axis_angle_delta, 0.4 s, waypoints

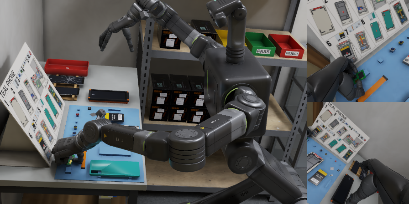R 451 -224 253, 0 0 -100, 100 0 0, 96, tips 15 -12 123, 21 106 124, 4 106 125, -13 107 122, -28 104 102. L 614 178 1, -2 -22 -97, -97 25 -4, 13, tips 17 -26 106, 18 -65 108, 6 -43 74, -10 -40 66, -21 -39 59. Base. Camera 548 1324 886, -15 -86 -48, -99 11 11

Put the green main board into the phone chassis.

right position: 0.0 0.0 0.0; rotation: -0.02 -0.99 -0.14 0.1
left position: -0.1 -0.2 1.3; gripper: 0.0; thumb: 0.1 -0.3 -0.1; index: 0.1 0.4 -0.1; middle: 0.0 0.0 -0.5; ring: 0.0 0.0 -0.5; little: 0.0 0.0 -0.3
base: -0.1 0.0 0.0
